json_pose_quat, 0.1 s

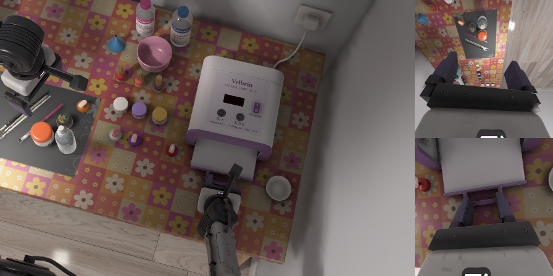R 445 -497 27, 71 4 -70, 6 -100 0, 46. L 441 -83 358, 0 -3 -100, -97 26 -1, 94. Camera 27 -415 1426, 36 -1 -93, 24 -96 11
{"right": {"position": [0.445, -0.497, 0.027], "rotation": [0.011, -0.921, -0.026, -0.388], "gripper": 0.046}, "left": {"position": [0.441, -0.083, 0.358], "rotation": [0.010, 0.608, -0.794, 0.012], "gripper": 0.094}}

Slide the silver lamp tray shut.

{"right": {"position": [0.475, -0.494, 0.026], "rotation": [0.010, -0.921, -0.026, -0.388]}, "left": {"position": [0.440, -0.083, 0.358]}}
